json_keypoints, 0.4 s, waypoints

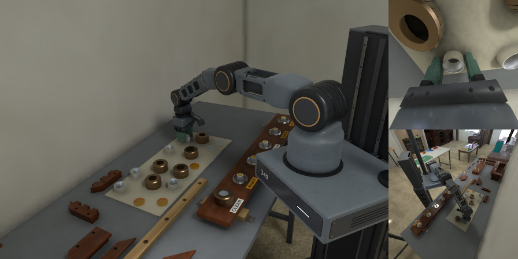R 240 -594 828, 0 0 -100, 79 62 0, 49. Base. Camera 602 584 1474, -29 -85 -45, -93 36 -6
{"arm": {"points": [240.3, -594.1, 947.6, 212.6, -615.5, 827.7, 266.9, -572.8, 827.5]}, "base": [0.0, 0.0, 0.000]}

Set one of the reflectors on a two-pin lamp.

{"arm": {"points": [239.7, -594.1, 953.5, 216.8, -612.0, 833.6, 261.8, -576.6, 833.4]}, "base": [0.3, 0.0, 0.000]}
